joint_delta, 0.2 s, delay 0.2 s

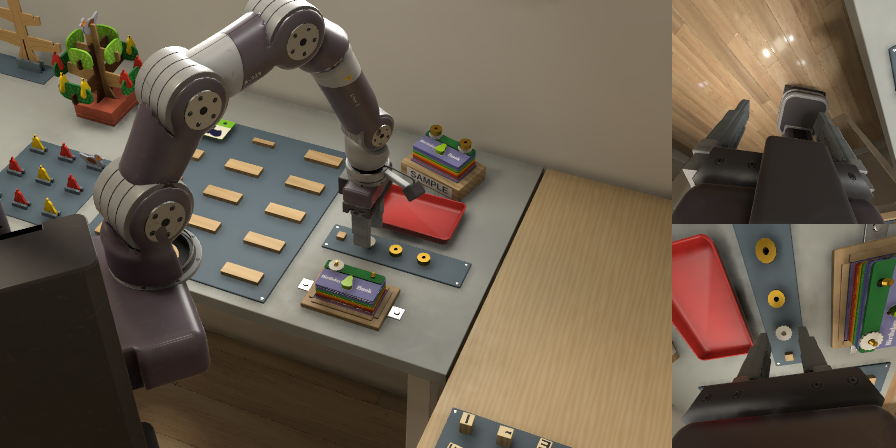R joints 72 30 37 88 1 24 -118, 181 -554 38, 1 0 -100, -70 71 -1, 40. L joints 7 34 14 103 0 30 -7, 451 236 100, 0 0 -100, 0 -100 0, 94. Torso joints 731. Base. Camera -987 -96 1235, 69 -24 -69, -35 -94 -3

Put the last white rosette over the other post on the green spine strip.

R500523508488501480499500 B500500500
